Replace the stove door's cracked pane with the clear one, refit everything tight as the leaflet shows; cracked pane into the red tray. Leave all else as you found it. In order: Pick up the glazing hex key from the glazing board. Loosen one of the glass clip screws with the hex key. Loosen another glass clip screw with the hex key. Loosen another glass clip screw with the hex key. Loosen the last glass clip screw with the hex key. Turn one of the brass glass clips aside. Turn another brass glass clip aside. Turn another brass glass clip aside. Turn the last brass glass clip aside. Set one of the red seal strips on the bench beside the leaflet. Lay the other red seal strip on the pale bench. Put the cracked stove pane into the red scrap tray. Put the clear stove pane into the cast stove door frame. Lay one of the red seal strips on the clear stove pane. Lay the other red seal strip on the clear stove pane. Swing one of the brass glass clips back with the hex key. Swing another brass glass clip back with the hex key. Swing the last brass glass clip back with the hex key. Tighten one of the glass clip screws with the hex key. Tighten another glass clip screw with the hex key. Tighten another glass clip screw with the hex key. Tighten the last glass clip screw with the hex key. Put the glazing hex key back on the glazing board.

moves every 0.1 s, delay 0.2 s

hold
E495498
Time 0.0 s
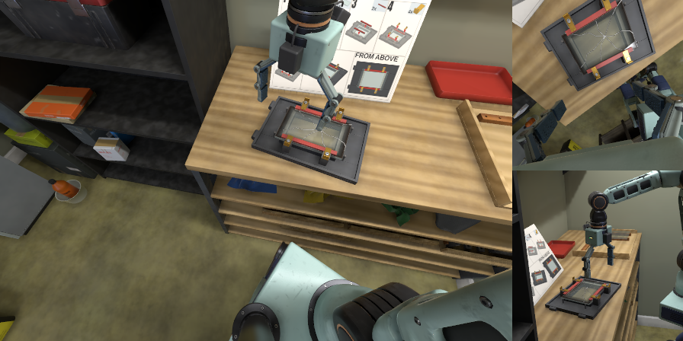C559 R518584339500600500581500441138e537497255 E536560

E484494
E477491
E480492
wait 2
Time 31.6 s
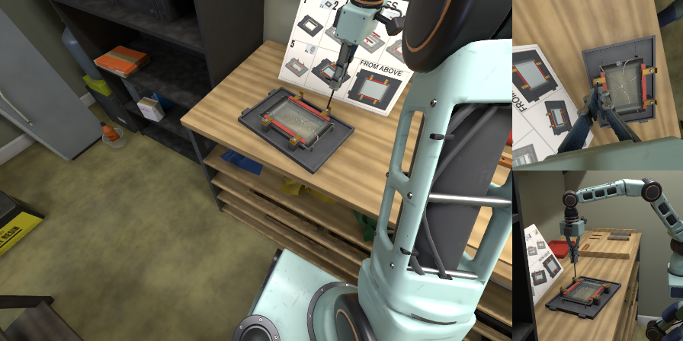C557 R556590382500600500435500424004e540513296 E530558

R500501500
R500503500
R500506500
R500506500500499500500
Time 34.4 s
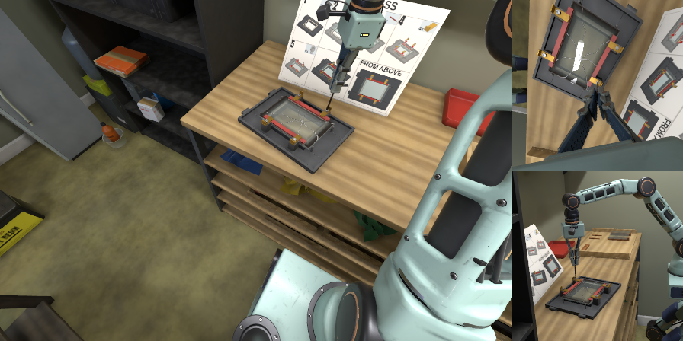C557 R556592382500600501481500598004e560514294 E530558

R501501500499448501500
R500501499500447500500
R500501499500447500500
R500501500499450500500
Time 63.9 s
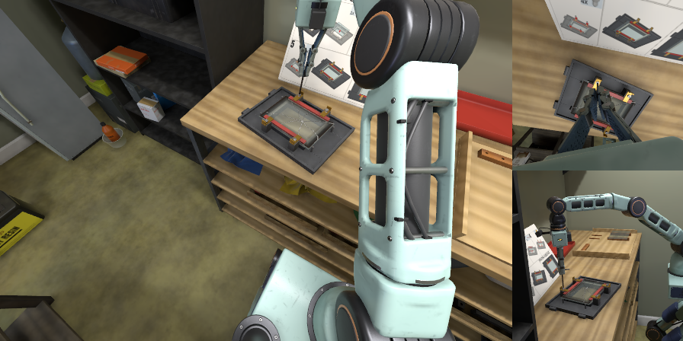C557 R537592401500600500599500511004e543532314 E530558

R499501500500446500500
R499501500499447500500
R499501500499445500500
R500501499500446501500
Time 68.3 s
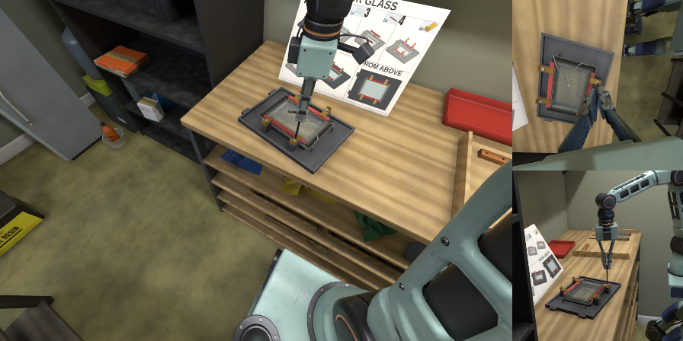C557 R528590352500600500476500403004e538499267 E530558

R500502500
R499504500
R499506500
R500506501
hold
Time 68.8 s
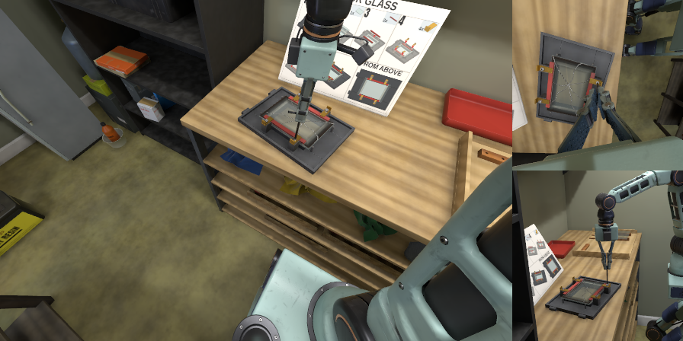C557 R527591352500600500476500403004e538499267 E530558

R500501500
hold
hold
R500500500500493500500
R500500500500482500500
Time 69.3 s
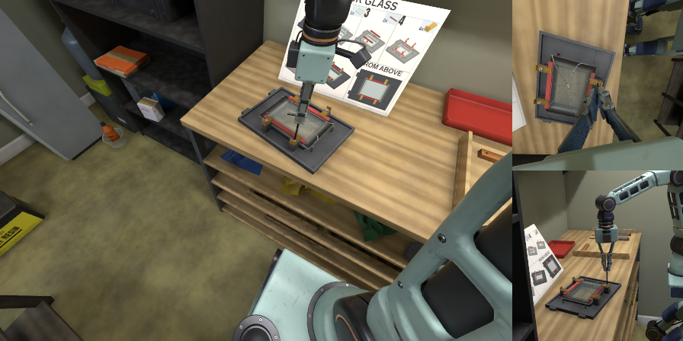C557 R528592352500600500476500403004e537500268 E530558

R500501500500467500500
R500501500500454500500
R501501500500448501500
R501501500500447501500
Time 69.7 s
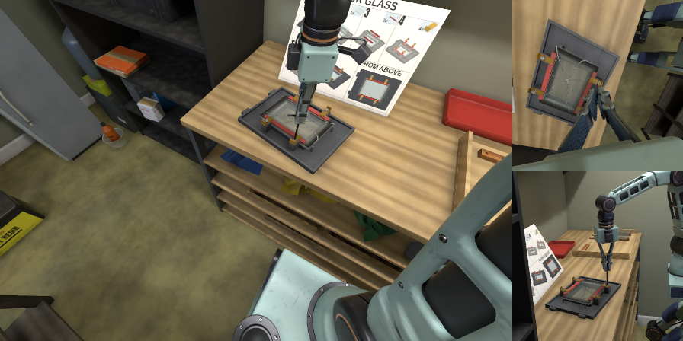C557 R527592352500600500512500401004e538499268 E530558

R500501500500447500500
R499501501500447499500
R500501501500446500500
R501501501500447501500
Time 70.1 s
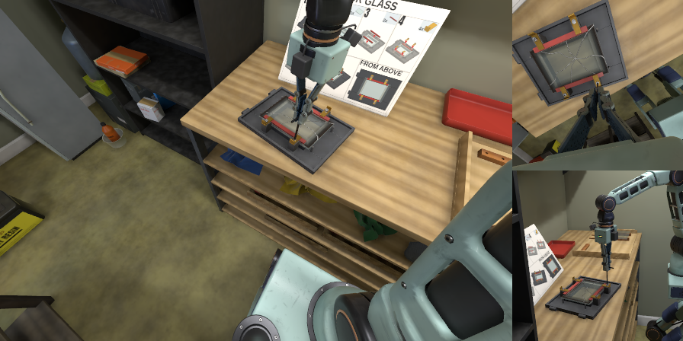C557 R527592352500600500579500439004e539499268 E530558

R500501500500447500500
R500501501500446500500
R500501501500447500500
R499501500500448500500
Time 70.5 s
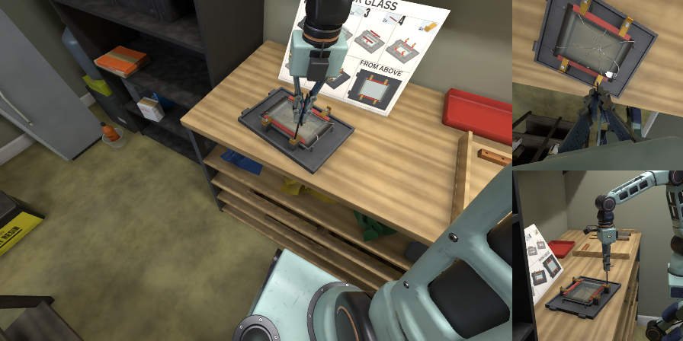C557 R527592352500600500599500515004e541500268 E530558

R499501500500447500500
R499501500500447500500
R500501500500447501500
R500501500500447501500
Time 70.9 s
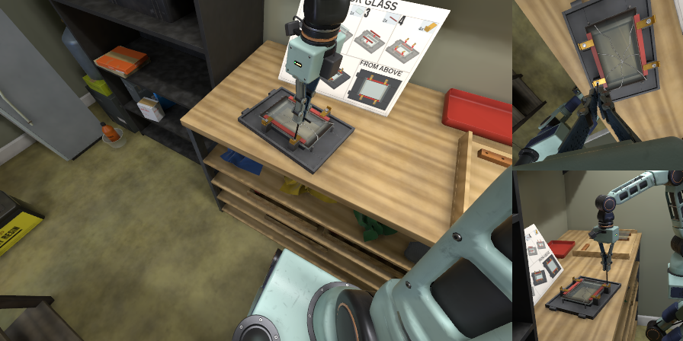C557 R527592352500600500558500581004e542500269 E530558

R499501500500447500500
R499501500500447500500
R500501500500446500500
R500501500500446501500
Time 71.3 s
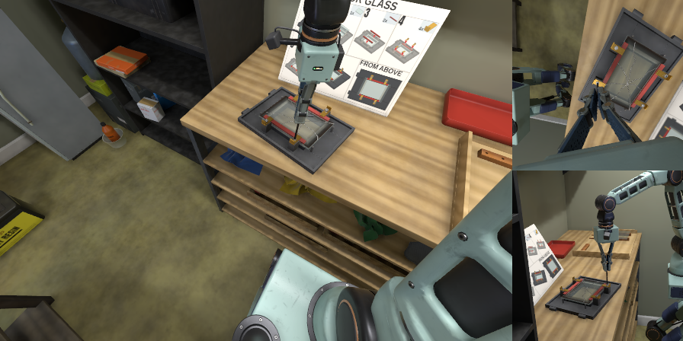C557 R527592352500600500483500599004e543500269 E530558

R501501500500447501500
R500501500500447500500
R500501500500447500500
R500501500500451500500
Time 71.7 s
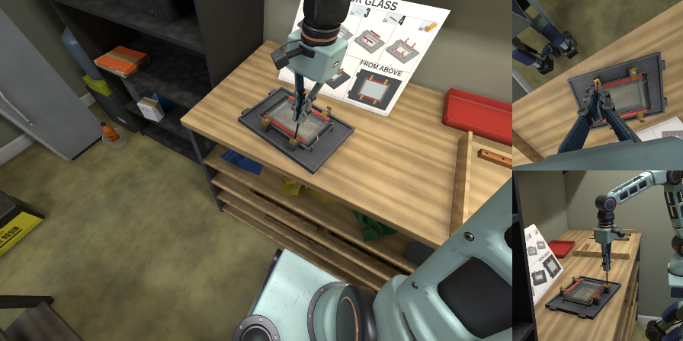C557 R527592352500600500417500556004e545500269 E530558

R501501500500469501500
R500501500500489500500
hold
hold
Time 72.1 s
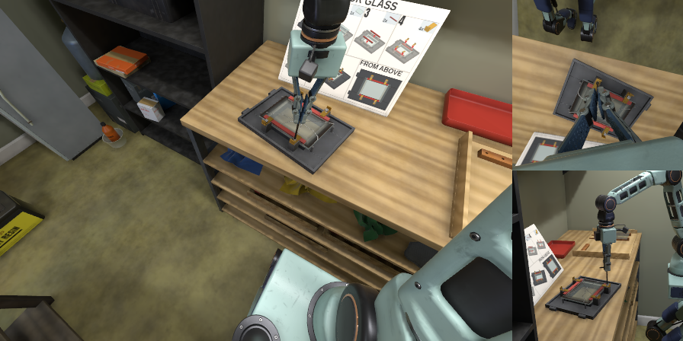C557 R527592352500600500400500502004e546500269 E530558

R500497500
R500493500500504500500
R500493500500523500500
R500497501500543500500
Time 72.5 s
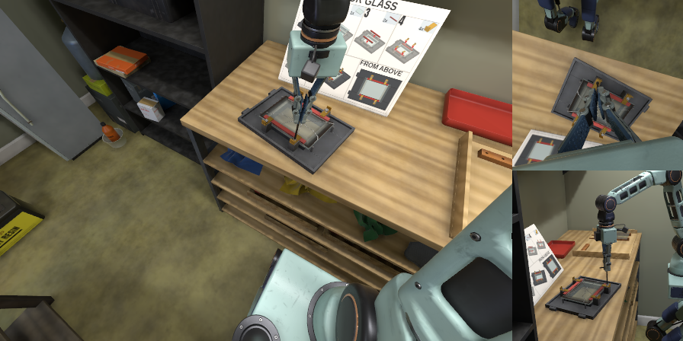C557 R527591352500600500400500502004e546500268 E530558

R500499501500553500500
R500500500500555500500
R499500500500554499500
R499500501500554499500
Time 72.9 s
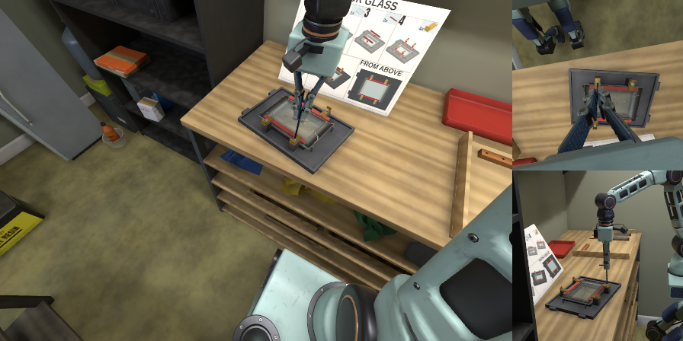C557 R527590352500600500421500561004e545500268 E530558

R500500501500555499500
R501500500500554500500
R501500500500554500500
R501500500500555500500
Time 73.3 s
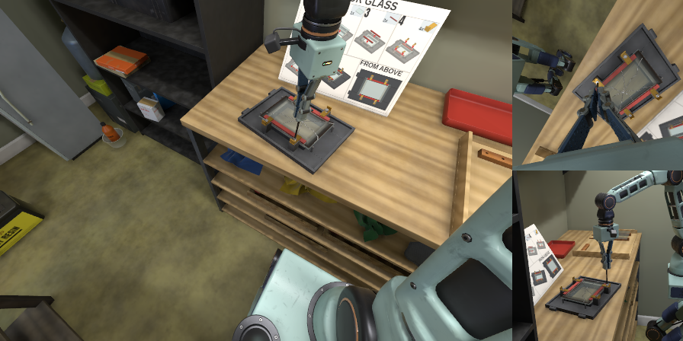C557 R527590352500600500490500599004e543500268 E530558

R500500501500555499500
R499500500500554499500
R500500500500555500500
R501500500500554500500
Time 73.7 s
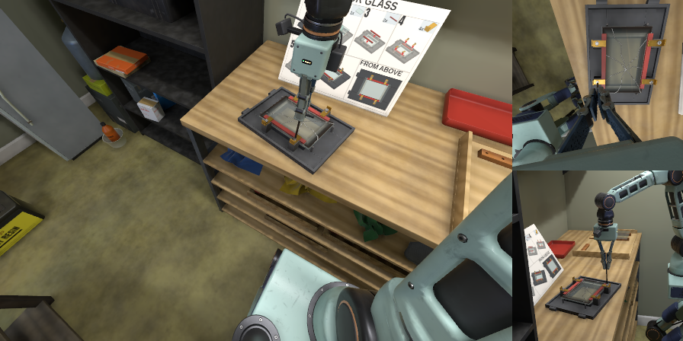C557 R527590352500600500565500576004e542500268 E530558

R502500500500555500500
R500500500500555499500
R500500500500555499500
R500500500500554500500
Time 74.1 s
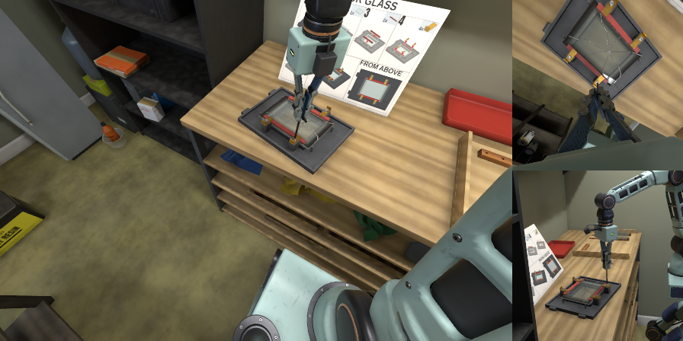C557 R528590352500600500600500504004e541499268 E530558

R500500500500555500500
R501500499500554500500
R500500499500554499500
R499500499501554499500
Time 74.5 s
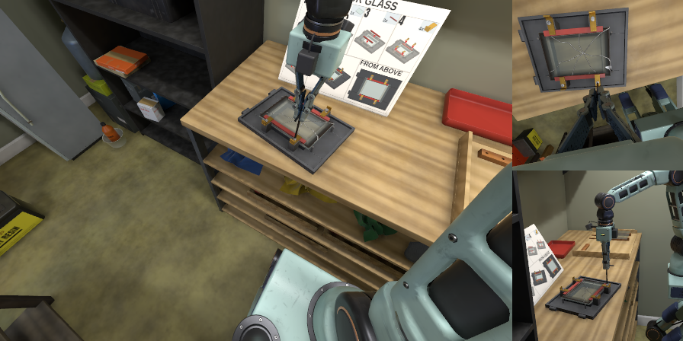C557 R528590352500600499571500430004e540499268 E530558

R499500499501554499500
R501500500500554500500
R500499500500554500500
R500500500500551500500
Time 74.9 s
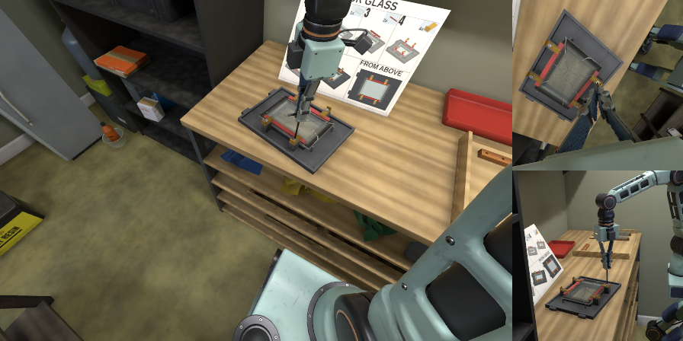C557 R527590352500600500498500400004e539499267 E530558

R499500500500532500500
hold
hold
hold
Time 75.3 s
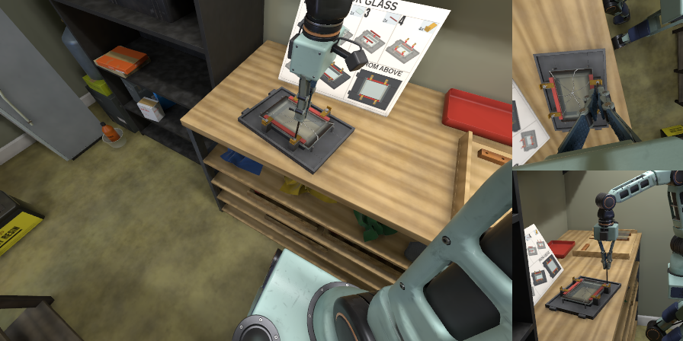C557 R528590352500600500442500418004e538499267 E530558

R500501500
R500502499
R500504499
R500505500500499500500
R500504501500493500500
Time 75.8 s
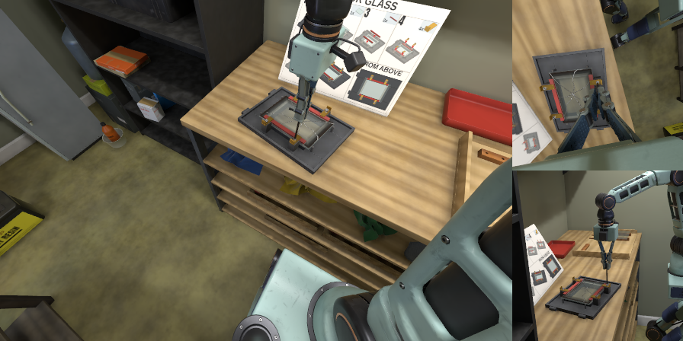C557 R528591352500600500443500418004e538499267 E530558

R500502500500483500500
R500500500500468500500
R500500500500455500500
R501500500500448501500
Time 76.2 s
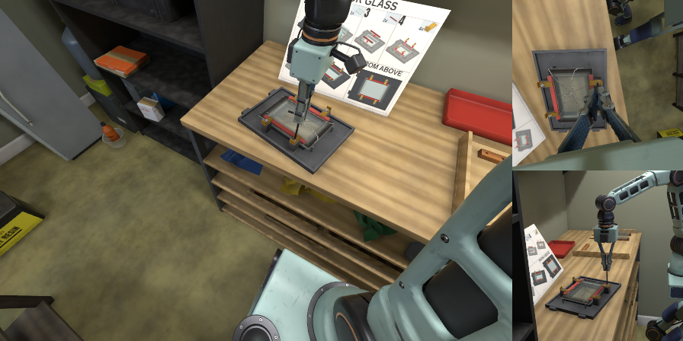C557 R527592352500600500459500409004e538499268 E530558

R501500500500447501500
R500500500500447500500
R500500500500446500500
R500500500500447500500
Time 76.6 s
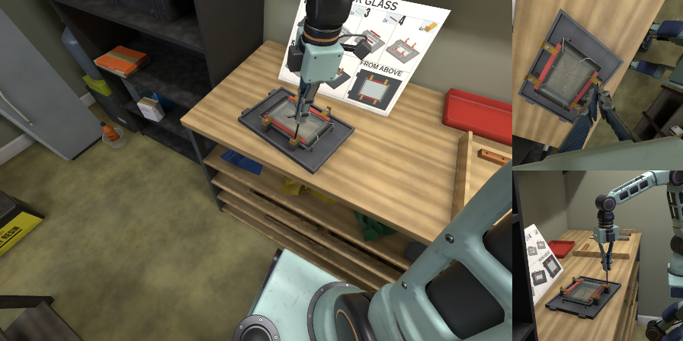C557 R528592352500600500533500406004e540499268 E530558

R500500500500448500500
R500500500500447500500
R500500501499447500500
R500501501499446500500
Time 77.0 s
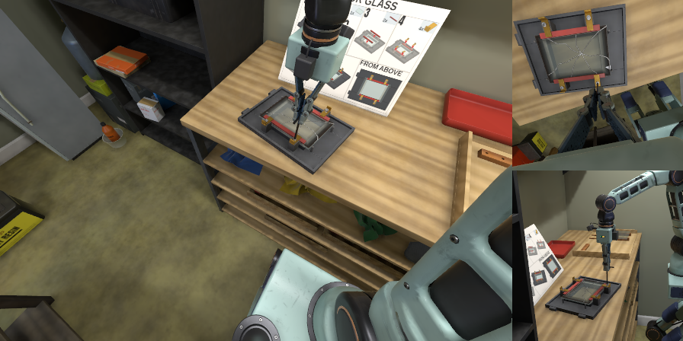C557 R528592352500600500590500457004e541499268 E530558

R500501500500447500500
R499501500500447500500
R499501500500447500500
R500501500500447500500
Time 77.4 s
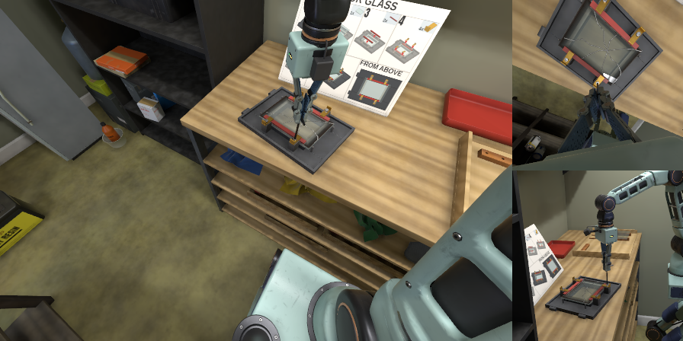C557 R527592352500600500594500535004e542500268 E530558

R500501500500447501500
R499501501499447500500
R499501501499446500500
R500501500500446501500e500500498
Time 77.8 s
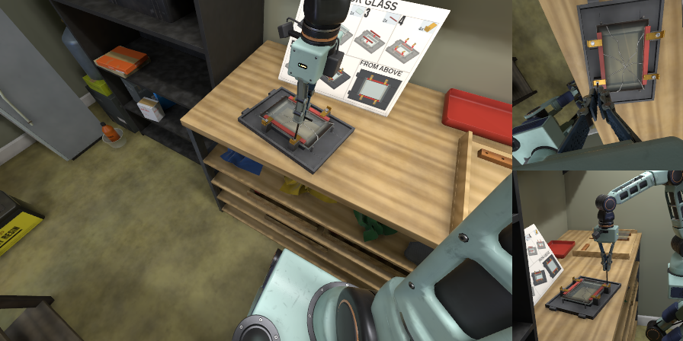C557 R527592352500600500540500591004e543500269 E530558

R500501499500446501500
R499501500500446500500
R500501499500447500500
R501501499500447501500
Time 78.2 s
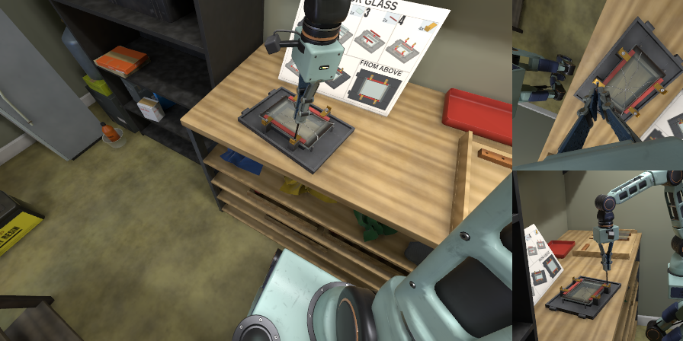C557 R527592352501600500462500593004e544500269 E530558

R501501499500447501500
R500501500499447500500
R500501500499450500500
R500501500500468500500
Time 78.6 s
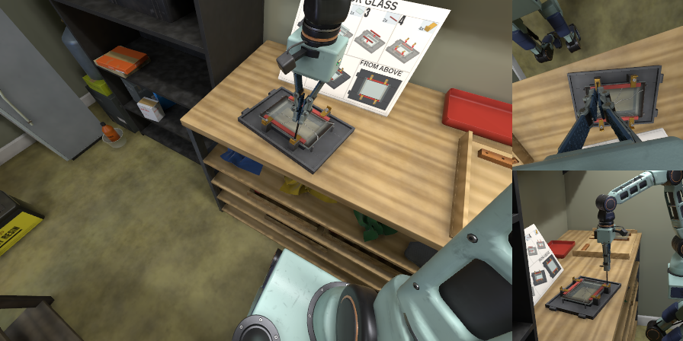C557 R527592352500600500408500538004e545500269 E530558

R500501500500488500500
hold
hold
R500497500
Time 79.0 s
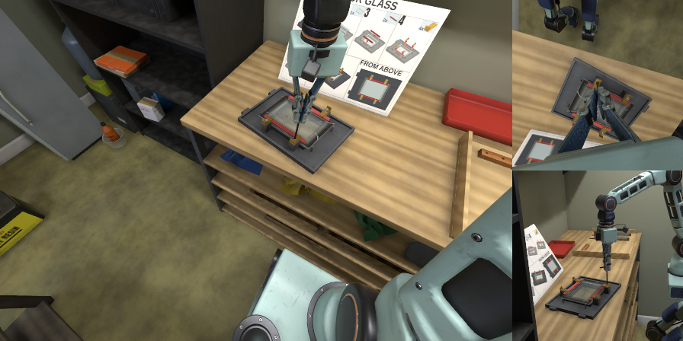C557 R527592352500600500400500500004e546500269 E530558

R500493500500504500500
R500492500500523500500
R500497500500543500500
R500500501500553500500
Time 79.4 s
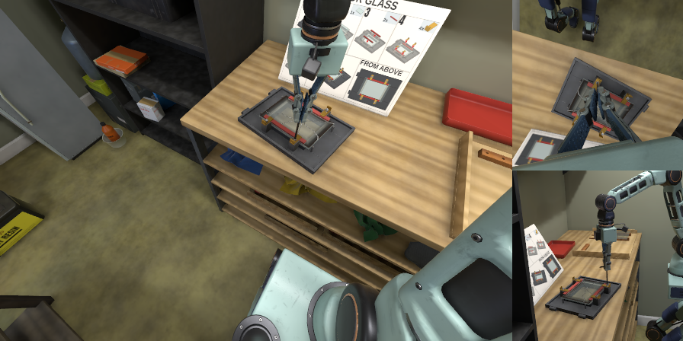C557 R527590352500600500400500506004e546500268 E530558

R499500501500555499500
R499499501500554499500
R500500500500555500500
R500500499501555500500
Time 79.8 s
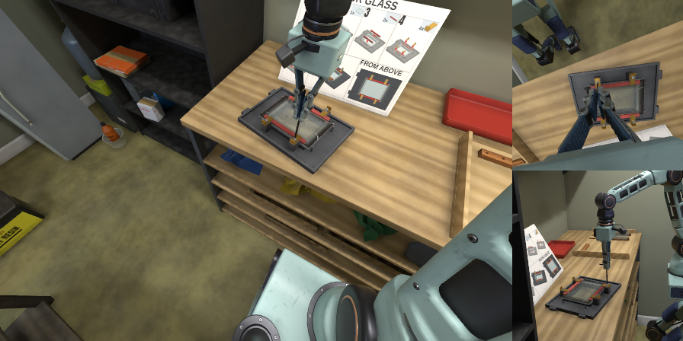C557 R527590352500600500433501574004e544500268 E530558

R500500500500554499500
R500500501500555499500
R501501501500554500500
R501500500500554500500
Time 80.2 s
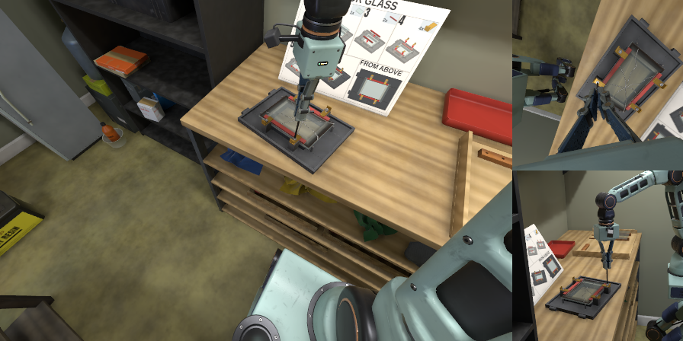C557 R527589352500600500509500600004e543500268 E530558

R500500500500554500500
R500500500500554500500
R501500500500554500500
R500500500500554499500
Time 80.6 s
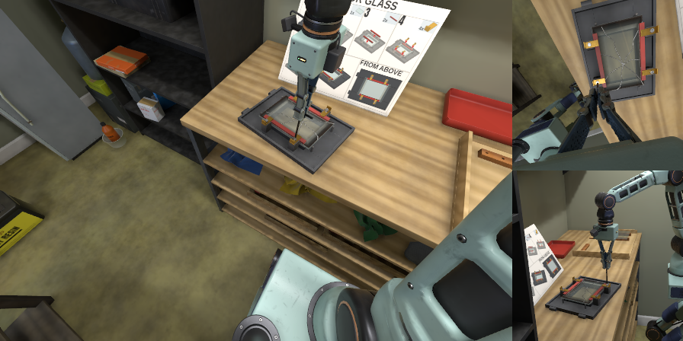C557 R527590352500600500579500561004e542499268 E530558

R500500500500554499500
R501500500500554500500
R501500500500555500500
R501500500500555500500
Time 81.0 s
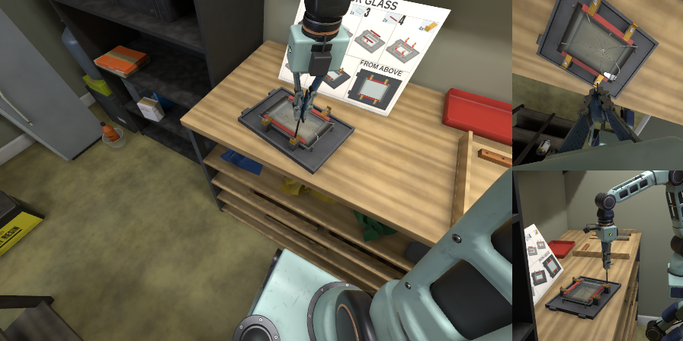C557 R527590352500600500599500486004e541499268 E530558

R499500500500554499500
R499500499500554499500
R500500499500555500500
R501500499501555500500
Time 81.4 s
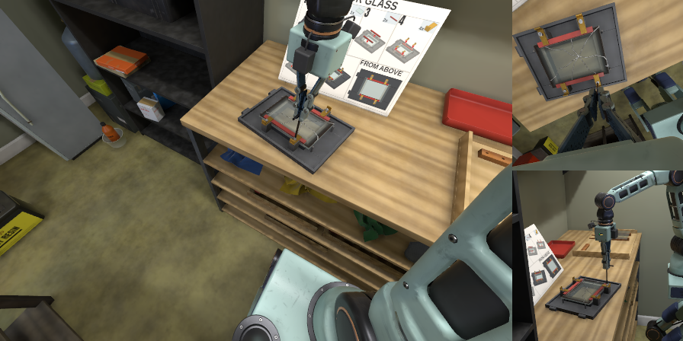C557 R527590352500600499557499418004e539499268 E530558

R500499499501554500500
R499499500500554499500
R499500500500550499500
R500500500500531500500
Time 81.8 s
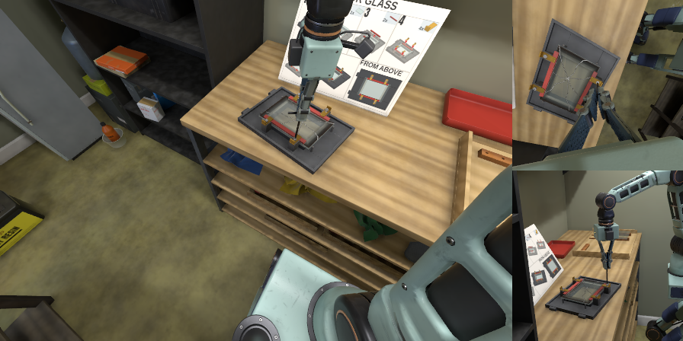C557 R527590352500600500478500402004e539499267 E530558

R500500500500511500500
R500500500
R500500500500500500500
hold
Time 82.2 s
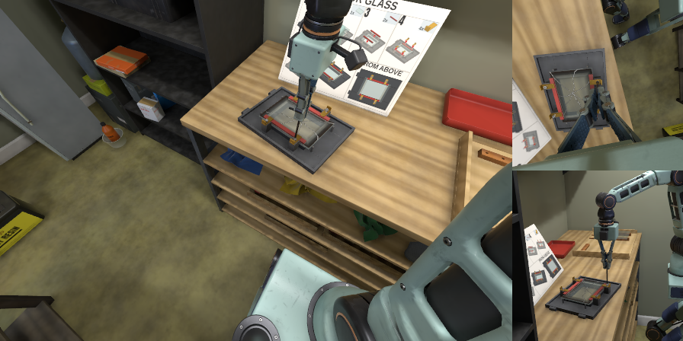C557 R527590352500600500443500418004e538499267 E530558

R500501500
R500503500
R500505500
R500505500500499500500
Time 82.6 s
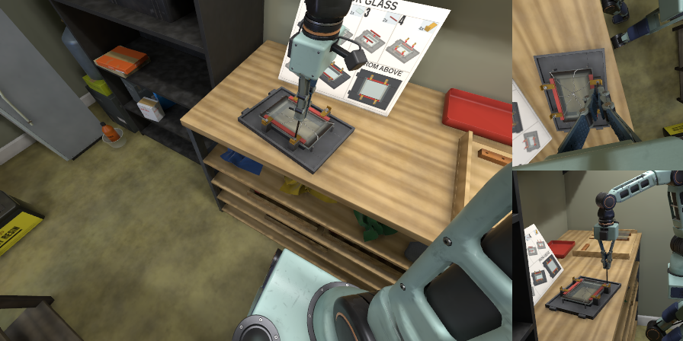C557 R527590352500600500443500418004e538499267 E530558

R500504500500493500500
R500502500500483500500
R500500500500468500500
R501500500500455501500
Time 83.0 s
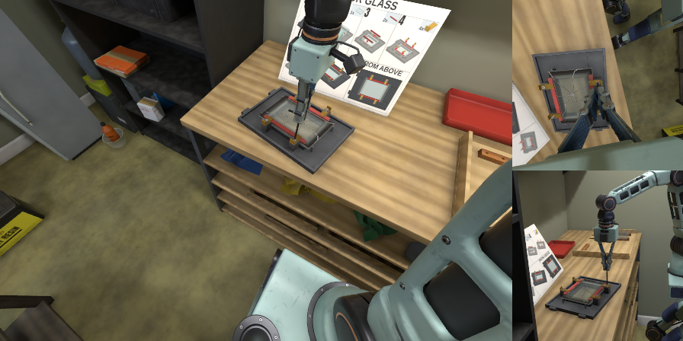C557 R527592352500600500450500413004e538499267 E530558

R501500500500450501500
R500500500500448500500
R499500500500449499500
R500500501499449500500
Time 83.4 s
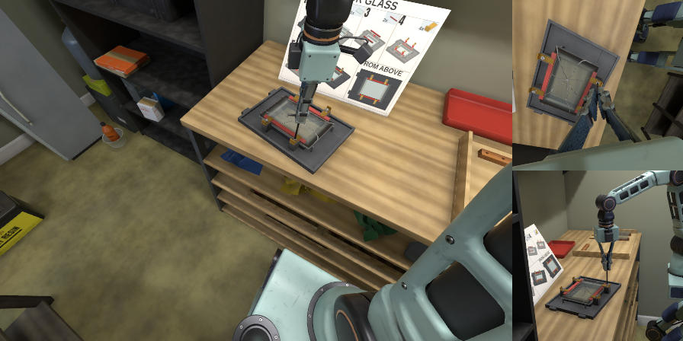C557 R528592352500600500514500401004e539499267 E530558

R501500501499448501500
R501500501500448501500
R500500501500448500500
R499500501500448499500
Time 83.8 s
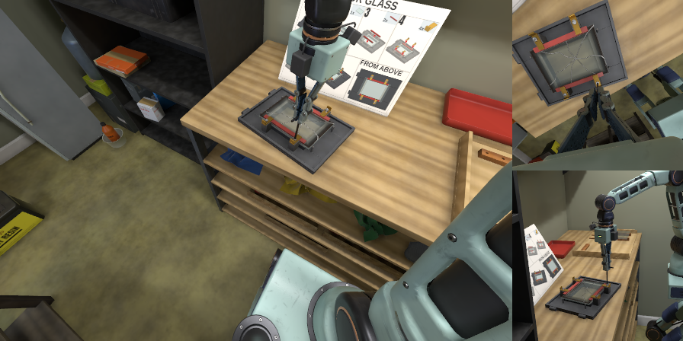C557 R528592352499600500579500439004e541500268 E530558

R500500501500448500500
R500500500501448500500
R499501500500448500500
R499501500500448500500
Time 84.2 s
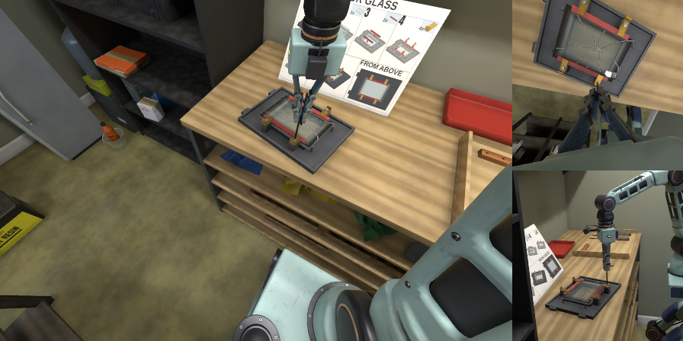C557 R527592352500600499599500512004e542500268 E530558

R500501500500448501500
R500501500500448501500
R499501500500448500500
R500501500500448500500
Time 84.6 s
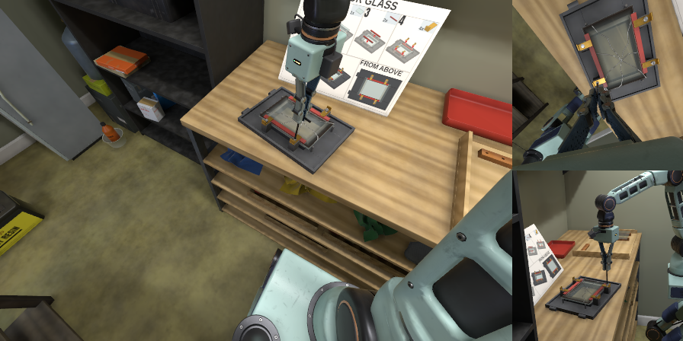C557 R527592352500600500562500578004e543500268 E530558

R500501500500448500500
R500501500500448500500
R500501500500448500500
R500501499500449500500
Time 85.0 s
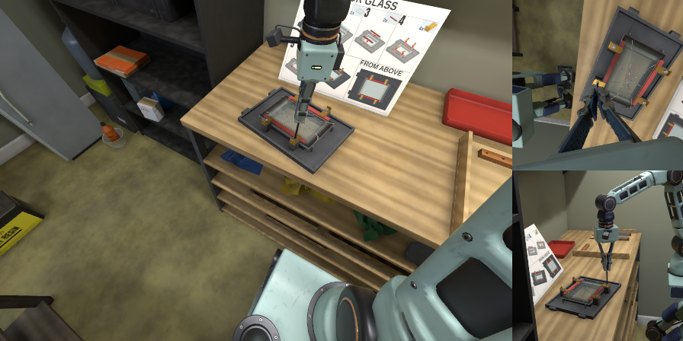C557 R527591352500600500489500599004e544500269 E530558

R500501499500448500500
R500501500500452500500
R500501501499469500500
hold
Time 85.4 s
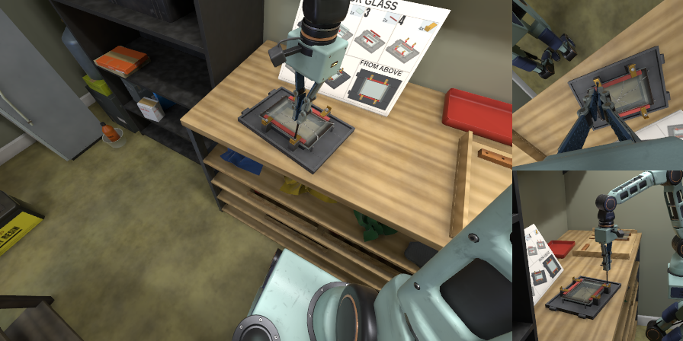C557 R527591352501600500423500564004e546500269 E530558

R500501500500498500500
hold
hold
R500493500500501500500
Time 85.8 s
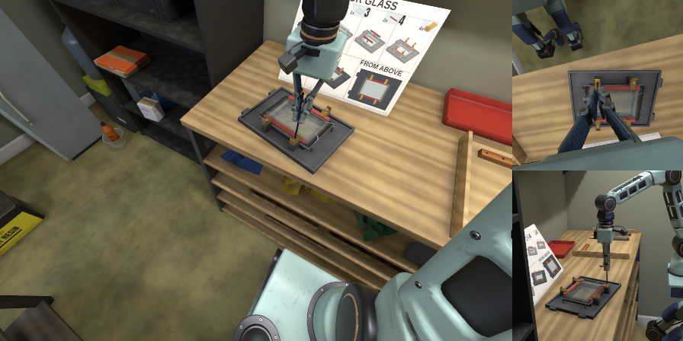C557 R527591352500600500412501548004e546500269 E530558

R499486501500505500500
R497487504500523500500
R494496506500542500500
R493500508500552500500
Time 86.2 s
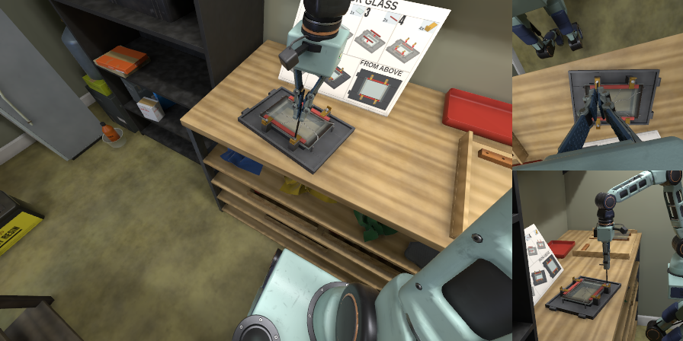C557 R527588352500600500416500555004e546500269 E530558

R491500507501554499500
R490500507501554499500e491502507
R492500508500554500500e491502507
R492499509500554500500
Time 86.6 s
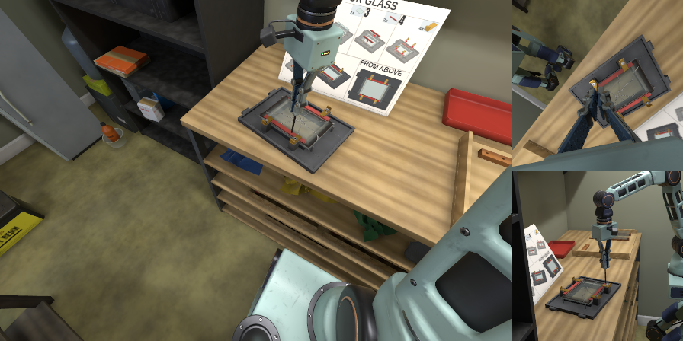C557 R523587355501600500477500597004e543501272 E530558

R492499508501554500500
R491500507501553500500
R492500508500553500500
R492500509500554500500
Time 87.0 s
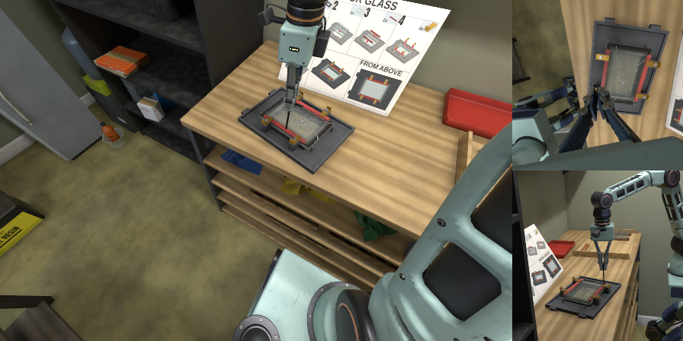C557 R520587359500600500554500584004e540502275 E530558

R492500508500553500500
R492499507501555500500
R492500507501555500500
R492500508500554500500
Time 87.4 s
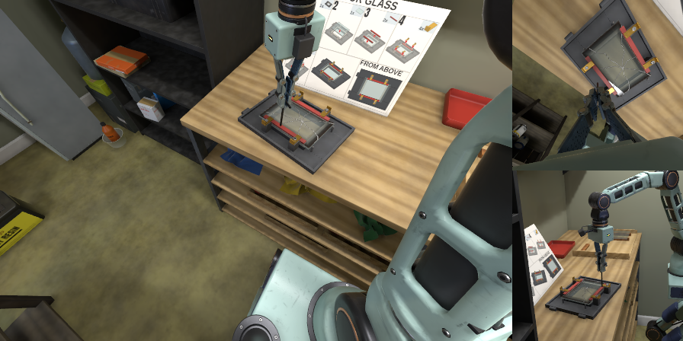C557 R516587362500600500598500519004e537504278 E530558

R492500509500554500500
R492500508501554500500
R492500507501554500500
R492499508500554500500
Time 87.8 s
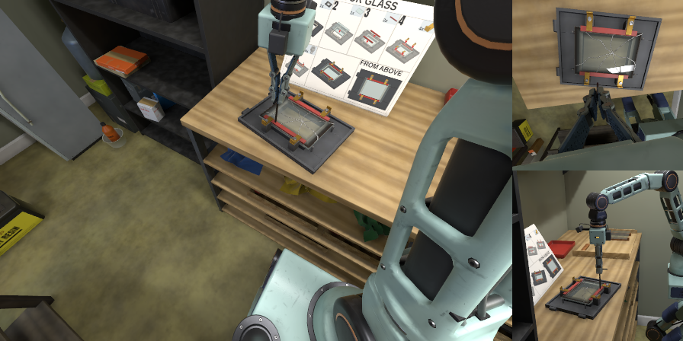C557 R513587366500600500582500442004e534505281 E530558

R491500508500554500500
R491500508500554500500
R493500507501550500500
R496505505500532500500
